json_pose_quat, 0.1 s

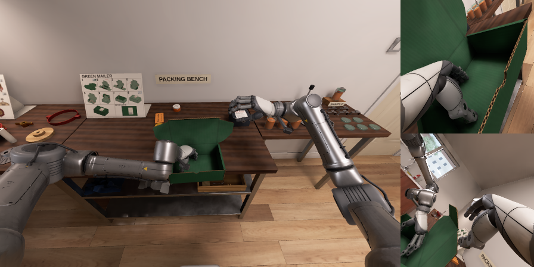R 639 -166 1044, 25 79 -56, -11 60 80, 53, tips 13 16 134, 25 86 136, 6 86 135, -11 87 131. L 574 42 798, 2 0 -100, -86 51 -2, 85, tips 10 0 133, 25 -101 136, 6 -102 135, -11 -103 132. Base. Camera 137 -3 1387, 75 -2 -66, -3 -100 0
{"right": {"position": [0.639, -0.166, 1.044], "rotation": [0.135, 0.007, 0.883, 0.450], "gripper": 0.053, "thumb": [0.013, 0.016, 0.134], "index": [0.025, 0.086, 0.136], "middle": [0.006, 0.086, 0.135], "ring": [-0.011, 0.087, 0.131]}, "left": {"position": [0.574, 0.042, 0.798], "rotation": [0.006, -0.497, 0.868, -0.006], "gripper": 0.085, "thumb": [0.010, 0.000, 0.133], "index": [0.025, -0.101, 0.136], "middle": [0.006, -0.102, 0.135], "ring": [-0.011, -0.103, 0.132]}, "base": [0.000, 0.000, 0.000]}

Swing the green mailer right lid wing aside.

{"right": {"position": [0.645, -0.193, 1.026], "rotation": [0.127, 0.011, 0.886, 0.446], "gripper": 0.054, "middle": [0.007, 0.086, 0.135]}, "left": {"position": [0.573, 0.045, 0.785], "rotation": [0.001, -0.499, 0.867, -0.006], "gripper": 0.086, "thumb": [0.010, 0.001, 0.134], "index": [0.025, -0.102, 0.136], "middle": [0.007, -0.100, 0.137], "ring": [-0.012, -0.107, 0.131]}}
